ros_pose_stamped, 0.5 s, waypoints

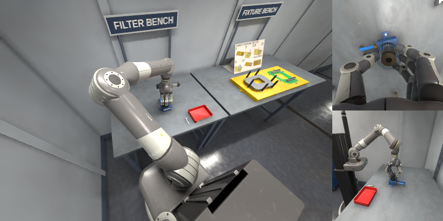R 517 -229 949, 0 1 -100, -88 47 0, 52, tips 0 -35 175, 30 26 176, 0 40 178, -30 25 176. Camera 4 114 1570, 52 -35 -77, -56 -83 0
pose: {position: {x: 0.5169, y: -0.2290, z: 0.9491}, orientation: {x: -0.515, y: 0.857, z: 0.003, w: 0.000}}
gripper: {position: 0.0519}
thumb: {thumb_x: 0.0000, thumb_y: -0.0355, thumb_z: 0.1753}
index: {index_x: 0.0303, index_y: 0.0263, index_z: 0.1762}
middle: {middle_x: 0.0000, middle_y: 0.0398, middle_z: 0.1783}
ring: {ring_x: -0.0303, ring_y: 0.0254, ring_z: 0.1763}

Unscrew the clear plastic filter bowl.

pose: {position: {x: 0.5140, y: -0.2278, z: 0.9495}, orientation: {x: -0.904, y: 0.427, z: 0.002, w: 0.000}}
gripper: {position: 0.0385}
thumb: {thumb_x: 0.0000, thumb_y: -0.0333, thumb_z: 0.1749}
index: {index_x: 0.0303, index_y: 0.0327, index_z: 0.1771}
middle: {middle_x: 0.0000, middle_y: 0.0329, middle_z: 0.1776}
ring: {ring_x: -0.0303, ring_y: 0.0325, ring_z: 0.1771}
